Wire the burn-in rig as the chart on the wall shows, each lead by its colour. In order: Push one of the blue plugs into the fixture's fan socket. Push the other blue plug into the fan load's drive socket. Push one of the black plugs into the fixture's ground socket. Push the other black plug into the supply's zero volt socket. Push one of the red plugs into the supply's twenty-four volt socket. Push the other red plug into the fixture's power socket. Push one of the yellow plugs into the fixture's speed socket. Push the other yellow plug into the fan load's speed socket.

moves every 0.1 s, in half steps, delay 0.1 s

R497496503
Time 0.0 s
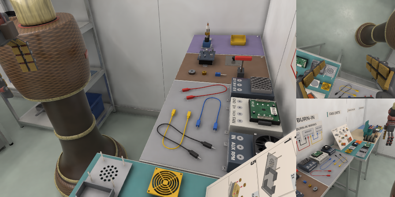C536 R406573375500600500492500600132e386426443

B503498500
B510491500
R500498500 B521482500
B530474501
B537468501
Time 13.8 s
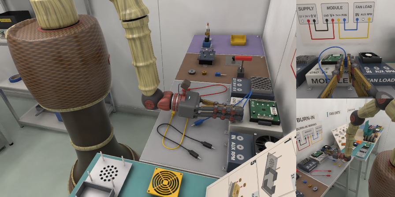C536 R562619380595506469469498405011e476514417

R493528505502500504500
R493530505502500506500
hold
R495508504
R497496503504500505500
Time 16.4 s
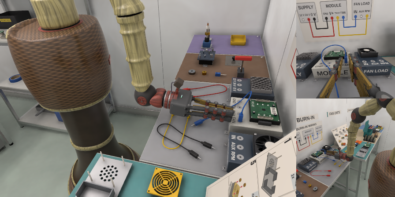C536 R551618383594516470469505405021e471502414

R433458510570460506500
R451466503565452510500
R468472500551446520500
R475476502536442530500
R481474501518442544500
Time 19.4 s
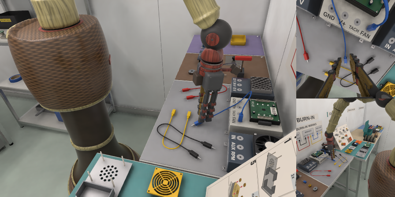C536 R538629391493600499516501401029e490476424

R496518502499500498482
R496512502
hold
hold
hold
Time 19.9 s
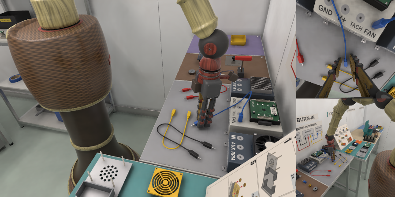C536 R538633391493600499516500401024e490478423

hold
hold
R498498501
R498502501
R496504502
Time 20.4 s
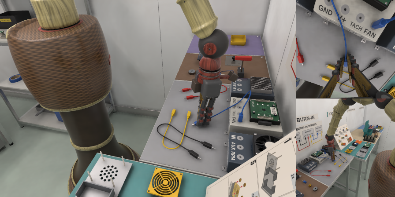C536 R538634391493600499516500401012e490479423

R497502503500500500494
R497498503500500500494
R499494503500500500494
R498492501
hold
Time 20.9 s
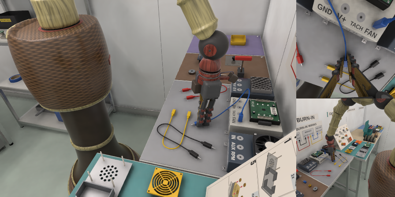C536 R538634391493600499516500401012e490479423

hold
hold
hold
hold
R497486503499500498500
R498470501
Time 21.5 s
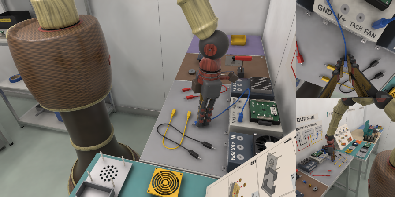C536 R538634391493600499516500401011e490478423

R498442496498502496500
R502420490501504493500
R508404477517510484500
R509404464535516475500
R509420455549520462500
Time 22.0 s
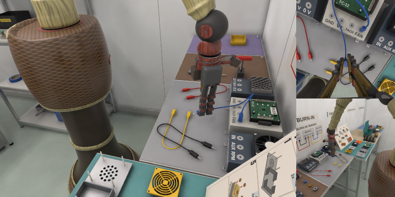C536 R539615387504600509510508401012e481465419

R509440455554520454500
R511458459553520441500
R511466463548524433500
R508474466538530424500
R510478468526534422500
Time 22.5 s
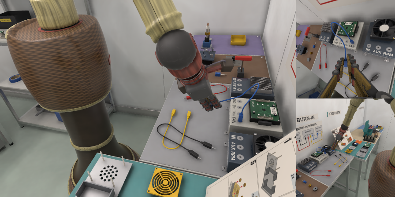C536 R542604376554574541506545411011e464470400

R511486469510540424500
R514490470496546428500
R517496473480552437500
R519500473466554449500
R525508472451554464500
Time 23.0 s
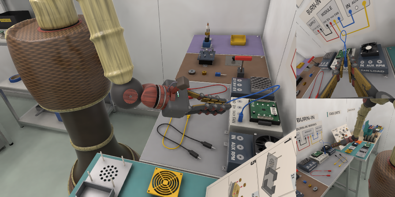C536 R547602369595531508497536407011e457485398

R528516469438554476500
R533532469444544486500
R533546469458530492500
R525544477476516495500
R512534488
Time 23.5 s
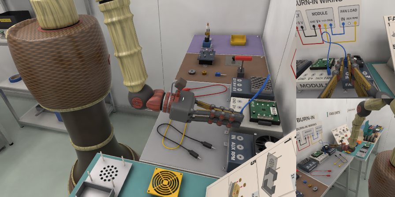C536 R555611361594514470469500405011e467502406

R504514498497502499500
hold
hold
R499498503
hold
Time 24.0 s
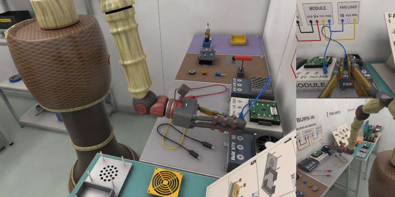C536 R556613361594513469469499405011e468504406

hold
hold
hold
R495502504
R496508506
R496512506
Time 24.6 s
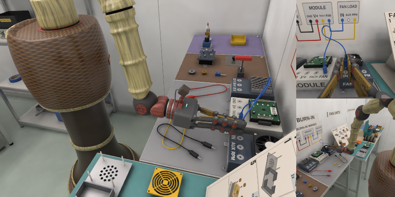C536 R555614361594513469469499405011e468506406

R499512503
R496510502
R496510502
Re499512503
R497504503
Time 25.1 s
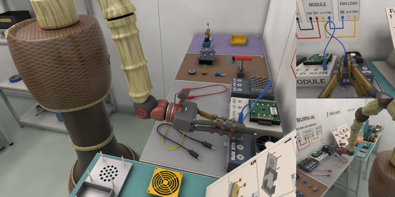C536 R555617361594512469469499405011e468509406

hold
hold
R497510503
R495518504502500504500
R493528505
R492538508501500508500
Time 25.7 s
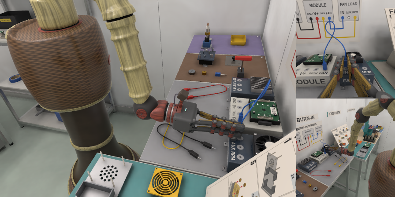C536 R555617361594512469469499405011e468510406

R492542508
R491540510
R491526510506502508500
R490512508505502507500
R490516508
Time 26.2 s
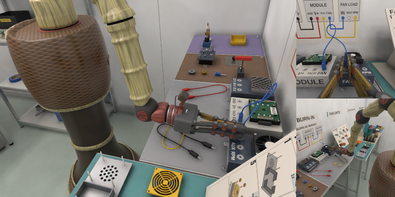C536 R556617360594511469469498405011e468511406

R489522509503500507500
R489524509
hold
hold
R494510507501500502500
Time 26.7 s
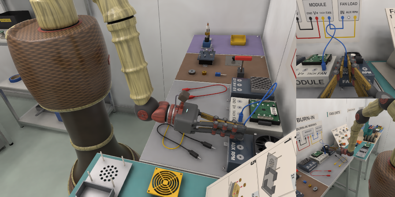C536 R556617360594511469469498405011e468511406

R498500505498500496500
R498498505498500490500
R495498504496500486500
R492498506495500483500
R489498505495500483500
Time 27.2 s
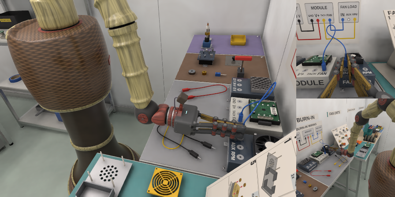C536 R556618360595503469469498405011e468517406

R489496505496500486500
hold
R494496502499500498500
hold
hold
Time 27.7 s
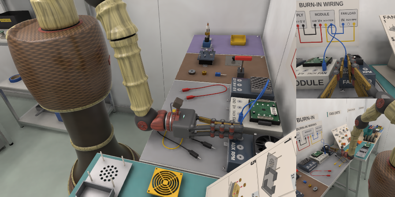C536 R555618361595495469469499405011e467522406

hold
hold
R497500503
R497504503
R497508503
R497512503
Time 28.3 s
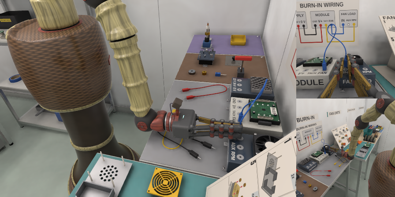C536 R555618361595494469469499405011e468523406

hold
hold
R501500502503500507500
R503492501503500512500
R504488500
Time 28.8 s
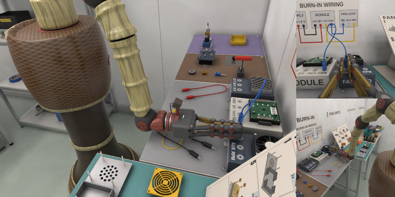C536 R555618361595498469469499405011e468520406

R506488500
R503492501
R499496503
R494502502
R496504502
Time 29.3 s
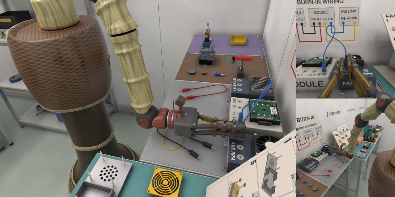C536 R556618361595499469469498405011e468519406

R498506501
R499508503501502502500
R499508503
hold
hold
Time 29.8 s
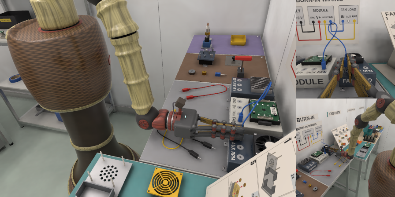C536 R556619361595499468468498405011e468520407

hold
R497504503
R497512503
R495520504
R494526507502500504500
R494526507
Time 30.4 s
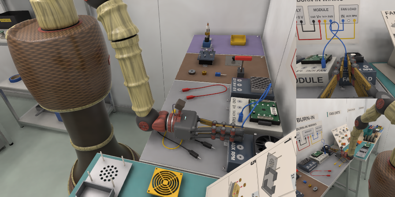C536 R556621361595498468468498405011e468524406

hold
R495510504503500503500
R496498502
R497500503
R495508504
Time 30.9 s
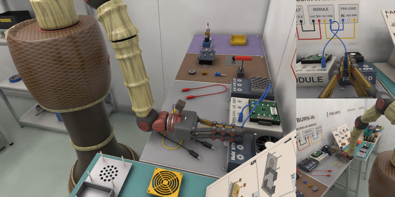C536 R556621361595499468468499405011e468522406

hold
hold
R497502503501500502500
R498498501501500502510
R498496501
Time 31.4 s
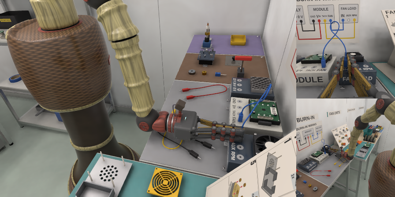C536 R556621361595499468468498405011e468523406

R498496501500500500500
hold
hold
hold
hold
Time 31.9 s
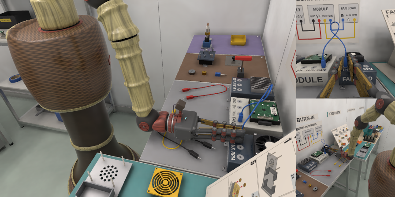C536 R556621360595499468468498405021e468523406

hold
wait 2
R487494505503500501500
R472492511507502506500
R445486519511504511500
R425478522512500514500
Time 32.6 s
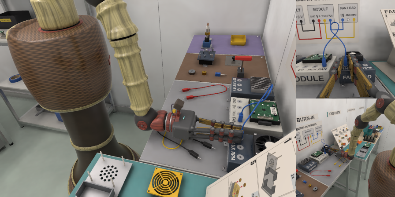C536 R553621362595502468467500405021e467517406

R413466519504480520500
R417456508493456525508
R433456495474434526500
R453464485458422528500
R470470480441416531500
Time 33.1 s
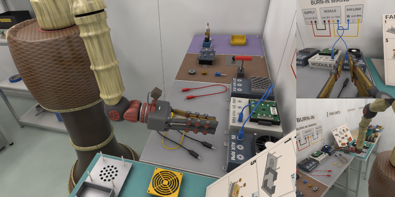C536 R534613364598520496498489401021e449498394

R480472478431414533500
R486476482424416536500
R490476480422418537500
R492478482421420539500
R494482481421420539500
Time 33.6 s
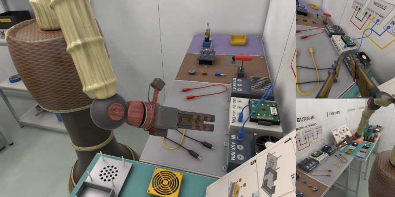C536 R530607359573559536567450445029e450482392

R497488482423420538500
R499492481423418538500
R500498480425418540500
R500504480429418538500
R499516483438426534500
